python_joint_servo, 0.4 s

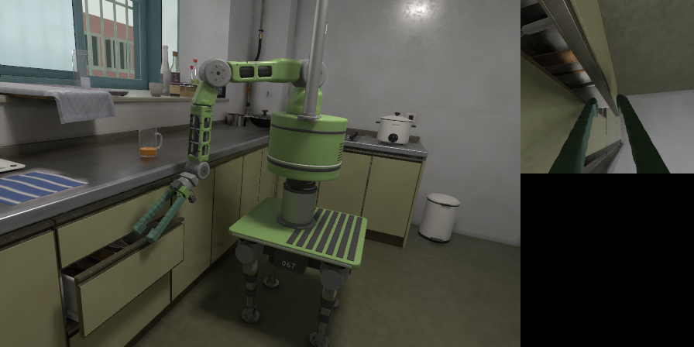R joints -46 89 88 -34 -50 -6, 451 585 205, 16 77 -61, -99 13 -10, 49. Torso joints 28. Camera -270 1359 739, 35 -90 -27, -92 -38 8
arm.servo_j([-0.798, 1.562, 1.537, -0.586, -0.873, -0.096])
arm.gripper.move(0.049)
torso.move(0.028)

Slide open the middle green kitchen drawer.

arm.servo_j([-0.823, 1.651, 1.402, -0.580, -0.833, -0.066])
